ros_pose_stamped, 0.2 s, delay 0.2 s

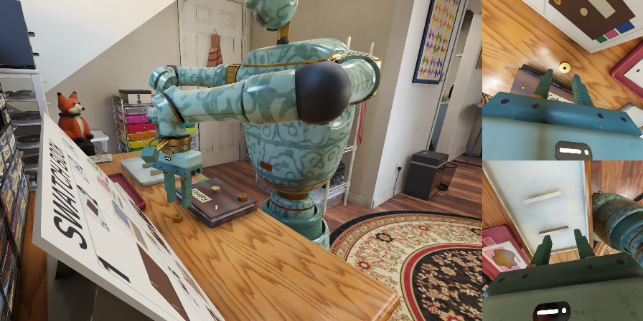R 406 -256 109, 0 0 -100, -100 -1 0, 44. L 516 82 56, 0 -1 -100, 35 -94 1, 38. Base. Camera 714 567 317, -59 -75 -31, -79 61 2
right_pose: {position: {x: 0.4055, y: -0.2557, z: 0.1091}, orientation: {x: 0.710, y: -0.704, z: 0.001, w: 0.001}}
right_gripper: {position: 0.0440}
left_pose: {position: {x: 0.5156, y: 0.0816, z: 0.0557}, orientation: {x: 0.984, y: 0.177, z: 0.000, w: 0.003}}
left_gripper: {position: 0.0378}
base: {forward: 0.0000, left: 0.0000, turn_left: 0.000}

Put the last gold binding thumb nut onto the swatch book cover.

right_pose: {position: {x: 0.4053, y: -0.2557, z: 0.1092}, orientation: {x: 0.710, y: -0.704, z: 0.000, w: 0.001}}
left_pose: {position: {x: 0.5203, y: 0.0798, z: 0.0403}, orientation: {x: 0.983, y: 0.185, z: 0.005, w: 0.003}}
